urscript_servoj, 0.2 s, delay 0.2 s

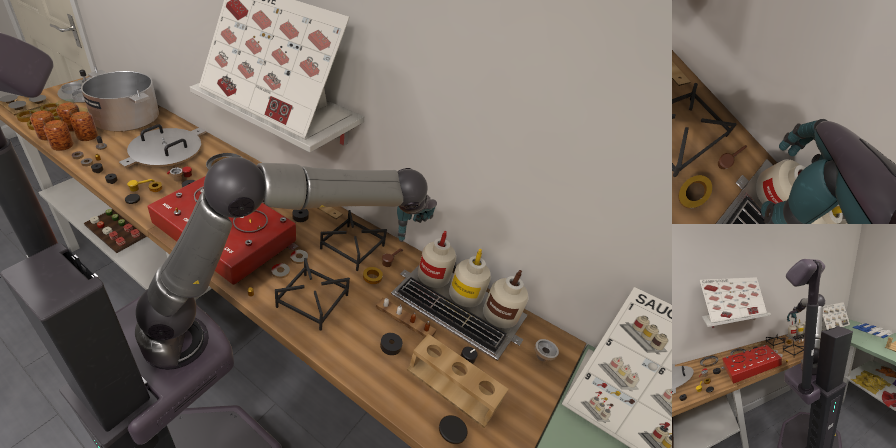R joints 45 28 18 77 25 49 -58, 598 -231 205, 6 0 -100, 97 25 6, 66, tips 15 8 124, 24 88 125, 6 89 125, -10 40 66, -21 39 59. Torso joints 616. Base. Camera -199 -621 942, 60 46 -65, 64 -77 5
servoj([0.7907, 0.4938, 0.3140, 1.3389, 0.4414, 0.8555, -1.0184])
rq_move(80)
set_thumb([0.015, 0.008, 0.124])
set_index([0.024, 0.088, 0.125])
set_middle([0.006, 0.089, 0.125])
set_ring([-0.010, 0.040, 0.066])
set_little([-0.021, 0.039, 0.059])
set_torso([0.616])
set_base([0.000, 0.000, 0.0000])

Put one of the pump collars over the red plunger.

servoj([0.7357, 0.2106, 0.3570, 1.6914, 0.4838, 0.7359, -0.9232])
rq_move(86)
set_thumb([0.015, 0.007, 0.124])
set_index([0.024, 0.086, 0.125])
set_middle([0.006, 0.086, 0.125])
set_ring([-0.010, 0.040, 0.067])
set_little([-0.021, 0.040, 0.060])
